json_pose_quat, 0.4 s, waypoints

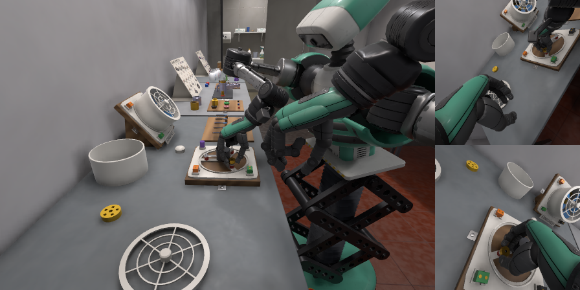R 420 80 908, 0 0 -100, 94 -35 0, 16, tips 15 30 124, 24 62 125, 5 61 124, -10 42 56, -22 42 51. L 365 357 1048, 0 -1 -100, -82 58 0, 24, tips 15 -27 124, 24 -67 125, 6 -66 125, -10 -41 66, -21 -39 60. Camera 523 656 1237, -9 -90 -43, -99 11 -1
{"right": {"position": [0.420, 0.080, 0.908], "rotation": [0.001, -0.821, -0.571, -0.002], "gripper": 0.016, "thumb": [0.015, 0.030, 0.124], "index": [0.024, 0.062, 0.125], "middle": [0.005, 0.061, 0.124], "ring": [-0.010, 0.042, 0.056], "little": [-0.022, 0.042, 0.051]}, "left": {"position": [0.365, 0.357, 1.048], "rotation": [0.004, 0.459, -0.889, 0.003], "gripper": 0.024, "thumb": [0.015, -0.027, 0.124], "index": [0.024, -0.067, 0.125], "middle": [0.006, -0.066, 0.125], "ring": [-0.010, -0.041, 0.066], "little": [-0.021, -0.039, 0.060]}}

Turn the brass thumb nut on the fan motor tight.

{"right": {"position": [0.421, 0.079, 0.908], "rotation": [0.001, -0.754, -0.657, -0.002], "gripper": 0.018, "thumb": [0.015, 0.031, 0.123], "index": [0.024, 0.063, 0.125], "middle": [0.005, 0.062, 0.124], "little": [-0.021, 0.041, 0.051]}, "left": {"position": [0.366, 0.357, 1.048], "rotation": [0.004, 0.464, -0.886, 0.003], "gripper": 0.025, "middle": [0.006, -0.067, 0.125]}}
